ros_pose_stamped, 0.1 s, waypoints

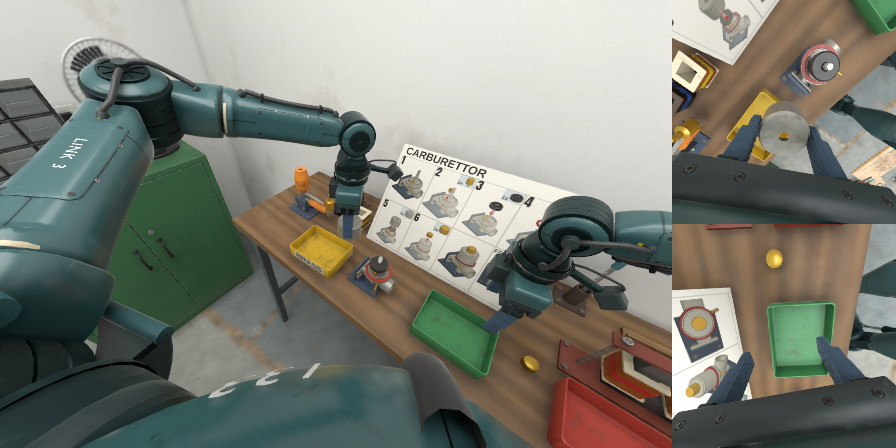R 404 -184 124, 1 1 -100, -98 18 -1, 80. L 486 128 169, 0 0 -100, -99 -15 0, 56. Base. Camera 108 28 526, 69 25 -68, 33 -94 0
right_pose: {position: {x: 0.4037, y: -0.1840, z: 0.1245}, orientation: {x: -0.642, y: 0.767, z: 0.001, w: 0.006}}
right_gripper: {position: 0.0799}
left_pose: {position: {x: 0.4859, y: 0.1275, z: 0.1693}, orientation: {x: 0.758, y: -0.652, z: 0.001, w: 0.002}}
left_gripper: {position: 0.0565}
base: {forward: 0.0000, left: 0.0000, turn_left: 0.000}

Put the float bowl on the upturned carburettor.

right_pose: {position: {x: 0.3812, y: -0.2811, z: 0.0939}, orientation: {x: -0.608, y: 0.794, z: -0.001, w: 0.003}}
left_pose: {position: {x: 0.4576, y: 0.0449, z: 0.1780}, orientation: {x: 0.753, y: -0.658, z: 0.000, w: 0.001}}
left_gripper: {position: 0.0522}
base: {forward: -0.0001, left: -0.0001, turn_left: 0.000}
